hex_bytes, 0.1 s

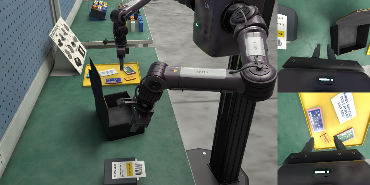R -106 708 1479, 0 100 0, -4 0 100, 67. L -29 666 854, -31 91 28, -15 -33 93, 22. Base. Camera 806, -1 52 86, 100 1 0

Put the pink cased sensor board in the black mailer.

7FD7FC7FD7F980180062E7FE7FC7FE800800800CC780578B865
